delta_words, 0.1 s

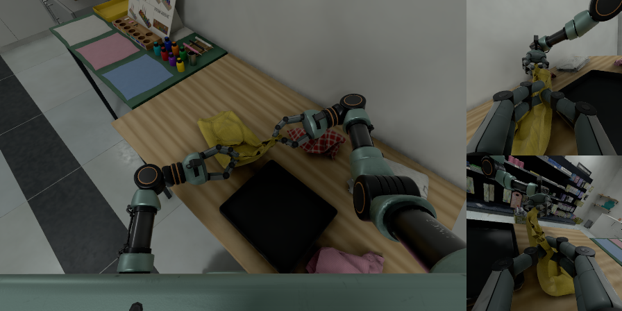R 135 543 417, -94 24 -25, -34 -40 85, 0, tips 0 -5 142, 12 7 145, -12 8 145. L 1 543 339, 94 8 34, 28 38 -88, 0, tips 0 4 141, 12 -8 145, -12 -7 145. Base. Head 0 57. Camera 1499, 0 84 54, 100 0 0

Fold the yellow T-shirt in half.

R left 3 down 1 away 4 tipaway 0t500517490i500483492m500483492 L left 3 down 1 away 4 tipaway 0t500484490i500516492m500515493 B534519501
